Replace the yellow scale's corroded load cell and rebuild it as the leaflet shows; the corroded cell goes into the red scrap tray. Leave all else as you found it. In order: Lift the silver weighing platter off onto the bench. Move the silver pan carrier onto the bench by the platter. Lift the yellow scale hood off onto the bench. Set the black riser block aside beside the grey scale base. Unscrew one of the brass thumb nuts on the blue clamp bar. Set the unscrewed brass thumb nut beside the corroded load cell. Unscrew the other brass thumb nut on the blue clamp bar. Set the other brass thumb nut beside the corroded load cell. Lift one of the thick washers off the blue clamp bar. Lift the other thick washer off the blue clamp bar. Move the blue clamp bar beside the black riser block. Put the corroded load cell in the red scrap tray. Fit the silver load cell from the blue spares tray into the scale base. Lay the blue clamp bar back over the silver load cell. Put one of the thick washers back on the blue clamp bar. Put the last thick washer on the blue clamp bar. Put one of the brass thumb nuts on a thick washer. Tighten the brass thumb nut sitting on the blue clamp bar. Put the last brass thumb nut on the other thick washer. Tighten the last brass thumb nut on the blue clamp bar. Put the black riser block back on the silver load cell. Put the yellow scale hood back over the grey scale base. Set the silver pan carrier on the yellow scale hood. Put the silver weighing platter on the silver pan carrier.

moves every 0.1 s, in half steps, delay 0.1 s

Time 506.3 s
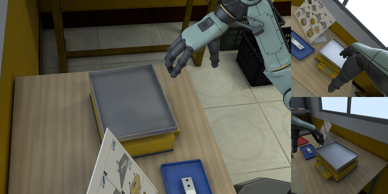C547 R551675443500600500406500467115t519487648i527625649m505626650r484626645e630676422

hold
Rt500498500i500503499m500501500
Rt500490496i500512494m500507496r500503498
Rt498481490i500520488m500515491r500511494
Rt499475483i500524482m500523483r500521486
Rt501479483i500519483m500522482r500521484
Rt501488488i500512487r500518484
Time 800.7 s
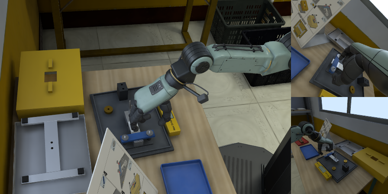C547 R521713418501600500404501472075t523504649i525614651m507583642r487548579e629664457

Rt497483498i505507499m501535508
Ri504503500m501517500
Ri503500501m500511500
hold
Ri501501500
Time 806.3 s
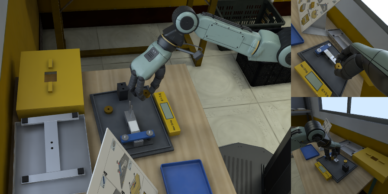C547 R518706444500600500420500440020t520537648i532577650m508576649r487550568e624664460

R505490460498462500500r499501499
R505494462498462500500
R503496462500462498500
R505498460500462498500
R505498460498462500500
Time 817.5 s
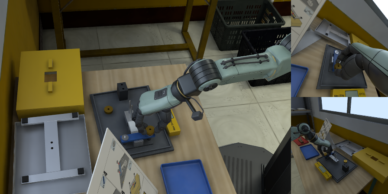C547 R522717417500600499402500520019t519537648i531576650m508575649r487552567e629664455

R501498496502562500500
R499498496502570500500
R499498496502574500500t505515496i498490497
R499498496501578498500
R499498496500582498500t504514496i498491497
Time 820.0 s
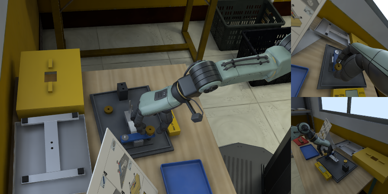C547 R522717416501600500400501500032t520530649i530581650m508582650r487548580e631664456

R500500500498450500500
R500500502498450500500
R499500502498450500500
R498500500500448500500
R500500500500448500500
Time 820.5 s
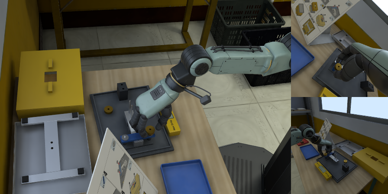C547 R522717416500600500412500452032t520530649i530581650m508582650r487548580e629664457

R499500502500446500500
R499500502500442500500
R498500500500438498500
R500500500500434498500
R498500500500428498500
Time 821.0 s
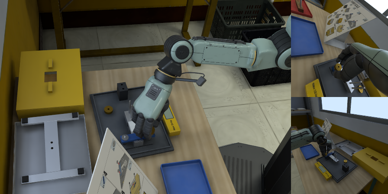C547 R522717416499600500452500412032t520530649i530581650m508582650r487548580e616662456

R498500500501424498500
R498500500501418498500
R500500500500414498500
R500500500500412498500t500503500i500496500m500497500
R500500500502412500500t500505500i500494500m500495500
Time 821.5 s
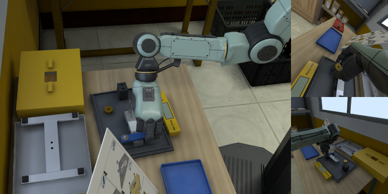C547 R522717416499600499527499404032t520530649i530581650m508582650r487548580e592654454

R500498500502420500500i500494500
R500498500501450498500t500501500i500496500m500495500
R500498498503488497500t500503499i500497499m500499499
R502498501503538497500t501510497i499494498m500497498r500501497
R502500501502574500500t501517495i499492497m500495497r500500496
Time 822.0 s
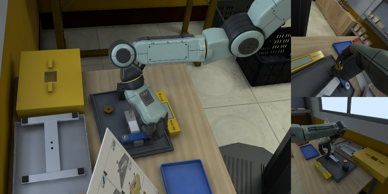C547 R521717416500600500564500423023t520533649i531576650m508576649r487548580e584650451

R503500503500588500500t502517495i499492497
R504498501500590500500t503517496i499491498m499494499r500500497
R504498499500588500500t504516496i499491497m499494498r500500497
R504500499500586500500r500500497
R504500501500582502500r500501497
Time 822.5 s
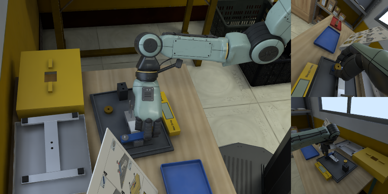C547 R521717417501600500487500401020t518535648i531575650m508574649r487548574e608660456

R504498501500574502500r500501497
R504498499499568502500
R504498499499564502500t505516496r500501497
R503498497500560500500
R503498497500556500500
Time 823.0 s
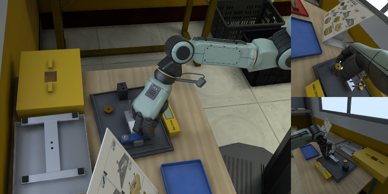C547 R522717417500600499428500431020t518536648i531575650m508575649r487550569e625664457

R503498497500554502500r500502498
R503498497500552502500
R503498497500552500500
R503498495500552500500
R503498495502552501500
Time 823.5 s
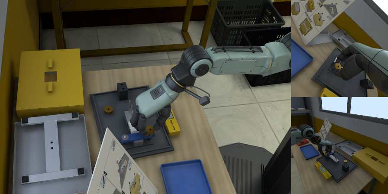C547 R522717417501600499403500475020t519536648i531576650m508575649r487552567e631664457

R501498496502554501500
R501498496500556500500
R501498496500556500500t505515496i498490497
R501498496500556500500
R501498496500562500500
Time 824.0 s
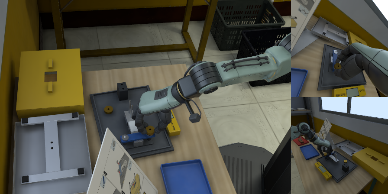C547 R522717417500600499404500527020t519536648i531576650m508575649r487552567e627664454

R501498496502568500500
R499498496502572500500
R499498494500578500500
R499498494500582500500
R499498496501574498500t502509498i499493499m500496499
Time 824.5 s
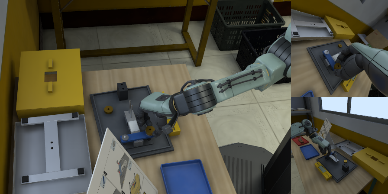C547 R522717416499600499442500582020t520536648i531576650m507575648r487552567e613660442

R497498497501546498500t500502500i500499500m500499500
R497498497502506500500t500499500i500500499m500501500
R500500498500460500500i500501500
R500500500500428500500t501499500i500501500m500501500
R500498500500420500500i500501500
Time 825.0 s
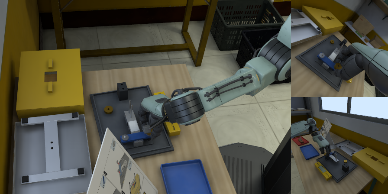C547 R522717416501600500448501585023t520535648i531579650m507576649r487552567e614661443

R502498500500422502500t500497500i500502500m500503500
R500500500499426502500
R500500500499432502500i500502500m500502499
R500500502499438502500r500500501
R500500502499442502500t500499500m500501500r500498505
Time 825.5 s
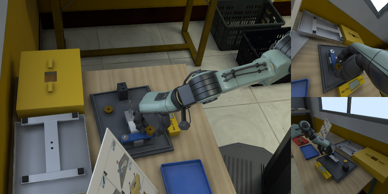C547 R522717416501600500405501530029t520532648i531581650m507580648r487552567e628664454

R500498502499446502500i499500500m501501501r500498506
R500500502500448500500m501501501r500499506
R499500502500450500500t500499500r500499507
R498500500498450500500m500501501r500499506
R500500500498448500500r500498505
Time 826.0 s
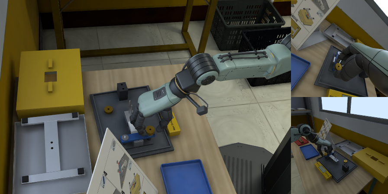C547 R522717416500600500402500479031t520531648i530581650m508581649r487550576e631664457

R500500502500448500500r500499502
R500500502500448500500
R498500500500448500500
R498500500500446500500
R499502502500442498500
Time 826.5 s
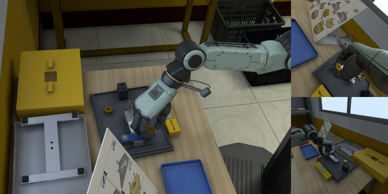C547 R522717416500600500425500434031t520531648i530581650m508582650r487548580e625664457

R499500502500438498500
R498500500500434500500
R500500500500428500500
R500500500501424498500
R498500500501418498500
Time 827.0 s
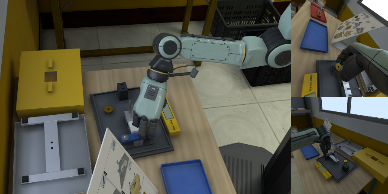C547 R522717416499600500480499402031t520531648i530581650m508582650r487548579e607660456

R498500500501414498500i500499500m500499500
R498500500501412498500t500503501i500496500m500495500
R500500498501410498500t500504501i500494500m500494500
R500498498501422498500t500505500i500494500m500494500
R500498500501452498500t500506500m500496500
